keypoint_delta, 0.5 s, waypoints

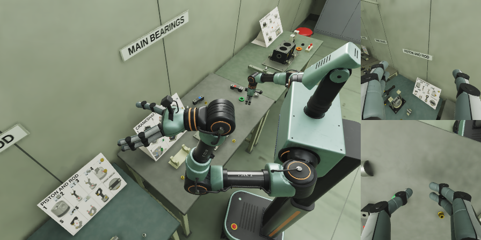R 468 1237 1205, 0 100 0, -38 0 -93, 33, tips 0 -26 146, 12 25 146, -12 25 146. L -157 436 361, -98 17 11, 12 6 99, 126, tips 0 75 145, 12 -74 147, -12 -74 147. Base. Camera 1315, -5 77 64, 100 7 0

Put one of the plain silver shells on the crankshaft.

R500501500503499505499499496t500500500i500500500m500500500 L500500501 B455379499
